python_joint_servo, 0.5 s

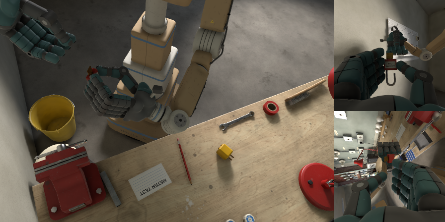R joints 36 26 94 90 -97 128, 542 -91 1213, 0 87 -49, 0 -49 -87, 13, tips 0 -20 180, 43 19 184, 14 19 184, -14 19 184, -43 19 184. L joints 29 10 56 123 -87 -10, 571 31 1142, 7 -93 37, -100 -8 -3, 32, tips 0 33 180, 43 -24 183, 14 -24 183, -14 -25 183, -43 -24 183. Torso joints 663. Camera 916 290 1707, -51 -7 -86, -34 93 13
right.servo_j([0.623, 0.462, 1.636, 1.566, -1.692, 2.242])
right.gripper.move(0.013)
right.move_thumb(0.000, -0.020, 0.180)
right.move_index(0.043, 0.019, 0.184)
right.move_middle(0.014, 0.019, 0.184)
right.move_ring(-0.014, 0.019, 0.184)
right.move_little(-0.043, 0.019, 0.184)
left.servo_j([0.499, 0.171, 0.974, 2.152, -1.510, -0.181])
left.gripper.move(0.032)
left.move_thumb(0.000, 0.033, 0.180)
left.move_index(0.043, -0.024, 0.183)
left.move_middle(0.014, -0.024, 0.183)
left.move_ring(-0.014, -0.025, 0.183)
left.move_little(-0.043, -0.024, 0.183)
torso.move(0.663)

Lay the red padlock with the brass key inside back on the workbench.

right.servo_j([0.624, 0.459, 1.636, 1.564, -1.695, 2.243])
right.move_thumb(0.000, -0.021, 0.180)
right.move_index(0.043, 0.018, 0.183)
right.move_little(-0.043, 0.018, 0.183)
left.servo_j([0.489, 0.204, 0.982, 2.172, -1.523, -0.161])
left.gripper.move(0.017)
left.move_thumb(0.000, 0.009, 0.172)
left.move_index(0.043, -0.014, 0.180)
left.move_middle(0.014, -0.014, 0.180)
left.move_ring(-0.014, -0.012, 0.178)
left.move_little(-0.043, -0.013, 0.180)
